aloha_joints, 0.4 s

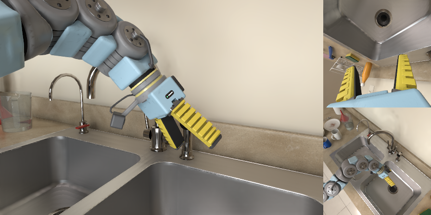R joints 2 5 32 25 29 -31 -153, 621 -375 318, 29 -57 -77, 54 76 -36, 92. Torso joints 515. Camera 218 -515 475, 86 46 -20, 48 -88 2
[0.039, 0.092, 0.550, 0.429, 0.506, -0.536, -2.668, 1.00, 0.515]

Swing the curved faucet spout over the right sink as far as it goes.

[0.030, 0.090, 0.550, 0.425, 0.504, -0.531, -2.666, 1.00, 0.555]
